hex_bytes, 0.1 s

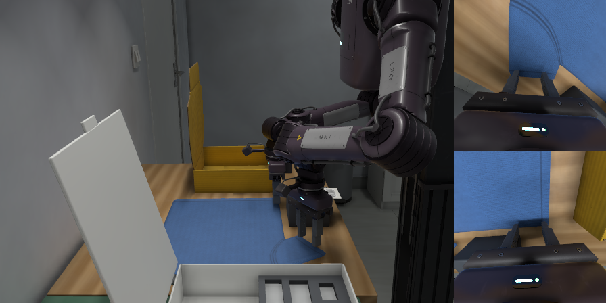R 132 524 1233, 0 100 0, 5 0 100, 47. L 184 520 966, 0 100 0, -49 0 87, 46. Base. Camera 554, -1 29 96, 100 3 0

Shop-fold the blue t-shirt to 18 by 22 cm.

7FD7FF8188008008009267E980A82E80081A7F094D800800800
